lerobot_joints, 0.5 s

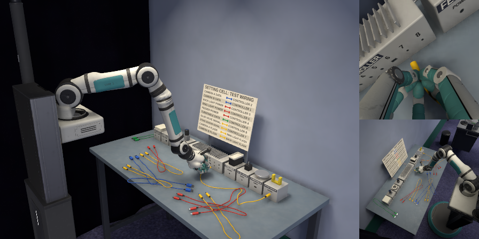R joints 29 72 91 140 33 15, 681 -241 863, 73 0 -69, -69 0 -73, 6, tips 0 -10 146, 10 -3 147, 8 9 146, -8 9 146, -11 -3 147. Torso joints 878. Base. Camera -463 -1445 1748, 59 73 -34, 78 -63 0
{"j1.pos": 28.9, "j2.pos": 72.4, "j3.pos": 91.4, "j4.pos": 139.9, "j5.pos": 33.2, "j6.pos": 14.6, "grip.pos": 4, "thumb_x.pos": 0.0, "thumb_y.pos": -9.5, "thumb_z.pos": 145.9, "index_x.pos": 10.4, "index_y.pos": -3.2, "index_z.pos": 146.5, "middle_x.pos": 7.9, "middle_y.pos": 8.8, "middle_z.pos": 145.7, "ring_x.pos": -7.9, "ring_y.pos": 8.9, "ring_z.pos": 145.9, "little_x.pos": -10.5, "little_y.pos": -3.2, "little_z.pos": 146.5, "t1.pos": 877.9, "forward.pos": 0.0, "left.pos": 0.0, "turn_left.pos": 0.0}

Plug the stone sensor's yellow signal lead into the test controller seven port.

{"j1.pos": 28.1, "j2.pos": 72.2, "j3.pos": 90.4, "j4.pos": 140.4, "j5.pos": 31.1, "j6.pos": 15.0, "grip.pos": 0, "thumb_x.pos": 0.0, "thumb_y.pos": -5.7, "thumb_z.pos": 144.2, "index_x.pos": 3.0, "index_y.pos": -0.9, "index_z.pos": 142.5, "middle_x.pos": 3.1, "middle_y.pos": 4.3, "middle_z.pos": 142.5, "ring_x.pos": -3.1, "ring_y.pos": 4.2, "ring_z.pos": 142.5, "little_x.pos": -3.0, "little_y.pos": -0.9, "little_z.pos": 142.6, "t1.pos": 877.9, "forward.pos": -0.1, "left.pos": -0.1, "turn_left.pos": 0.0}
